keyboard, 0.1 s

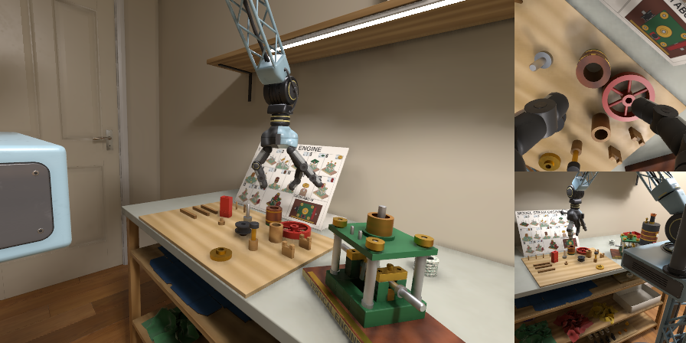R 72 146 773, 3 100 -1, 99 -3 -16, 65, tips 0 -45 176, 30 123 158, 0 43 178, -30 122 160. Camera 1096, 1 15 99, 100 -5 0

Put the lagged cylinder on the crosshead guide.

> a1 f9 w3 e1
